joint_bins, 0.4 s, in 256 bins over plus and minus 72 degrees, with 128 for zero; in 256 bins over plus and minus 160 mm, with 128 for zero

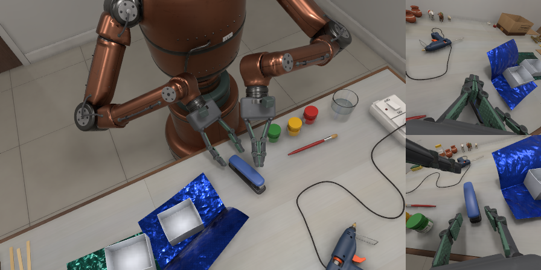R joints 31 45 -27 134 -159 79 43, 577 -122 50, 77 20 -60, 26 -97 0, 64. L joints 66 30 -42 106 -149 78 44, 677 -77 131, 70 -35 -62, -44 -90 1, 0. Torso joints 272. Camera 1038 -330 935, -54 15 -83, 42 90 -10

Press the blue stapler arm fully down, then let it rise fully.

127 126 126 123 125 123 127 119 125 126 125 124 123 122 128 0 128
